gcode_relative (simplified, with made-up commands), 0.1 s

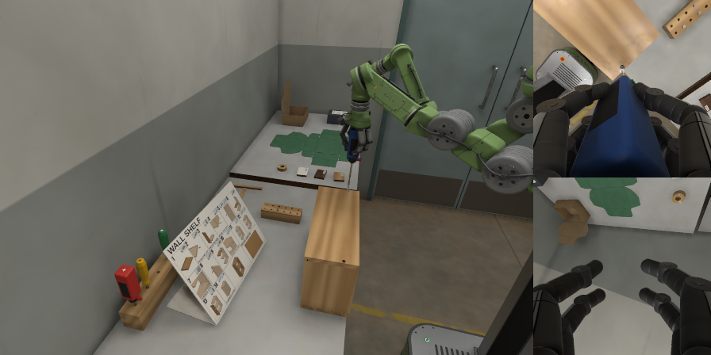R 641 -591 537, 67 -47 -58, 30 88 -36, 40, tips 19 -28 146, 18 28 147, -18 28 147, -18 -28 147. L 599 -143 414, -1 -1 -100, 72 -70 0, 21, tips 19 18 145, 18 -19 145, -18 -17 145, -18 17 145. Base. Camera 600 948 916, 25 -82 -51, -96 -29 -1

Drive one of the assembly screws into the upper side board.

T2 G91 G1 X-0.4 Y0.5 Z-4.3 A0.0 B0.0 C0.0 S5.6
